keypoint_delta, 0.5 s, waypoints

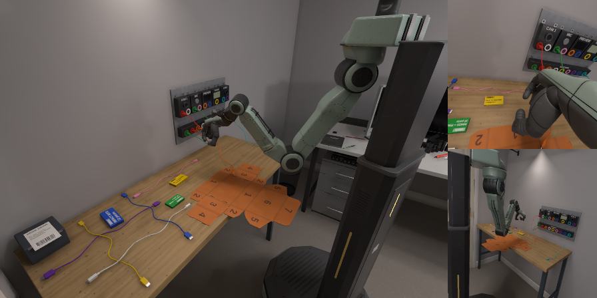R -82 457 966, -29 94 -16, -49 -1 87, 16, tips 22 31 129, 23 81 130, 8 52 90, -13 48 80. Base. Camera 689, 0 45 89, 100 0 0

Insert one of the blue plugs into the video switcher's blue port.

R444585348546499480518499451t500499500i500501500m499500500r500500500
